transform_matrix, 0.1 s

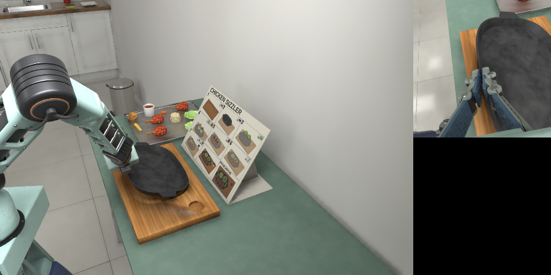R 298 342 104, -13 67 -73, 93 34 14, 4. Base. Camera 527 -607 807, 6 85 -53, 100 -7 -1
matrix: -0.345 0.929 -0.135 0.298 0.662 0.342 0.666 0.342 0.665 0.141 -0.733 0.104; gripper: 0.004
base: 0.000 0.000 0.000

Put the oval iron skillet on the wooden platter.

matrix: -0.366 0.924 -0.111 0.297 0.650 0.339 0.680 0.340 0.666 0.177 -0.725 0.096; gripper: 0.000
